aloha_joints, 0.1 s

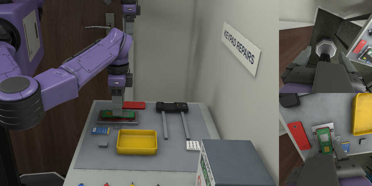R joints 65 67 116 124 -55 -121 105, 419 -249 46, 0 0 -100, -16 -99 0, 54. L joints 153 9 33 94 0 -81 60, 488 94 195, 0 0 -100, 0 -100 0, 94. Torso joints 694. Camera 373 -1024 481, 13 89 -44, 99 -14 2
[2.669, 0.157, 0.580, 1.648, -0.004, -1.408, 1.039, 1.00, 1.140, 1.161, 2.027, 2.157, -0.952, -2.116, 1.837, 0.57, 0.694]

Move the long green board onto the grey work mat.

[2.669, 0.156, 0.580, 1.648, -0.003, -1.408, 1.039, 1.00, 1.119, 1.162, 2.022, 2.156, -0.986, -2.090, 1.818, 0.57, 0.694]
